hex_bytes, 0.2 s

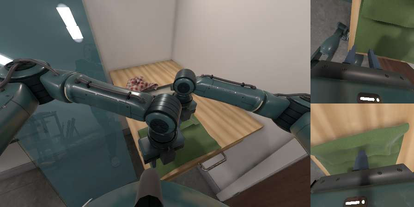R 89 402 313, 1 100 0, 91 -1 42, 0. L 16 381 163, -1 100 0, 91 1 40, 36. Base. Head -2 42. Camera 1250, 0 67 74, 100 0 0

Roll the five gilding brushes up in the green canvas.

7DE7F37DF800800800FFF800800800800800800ACF800800800800800
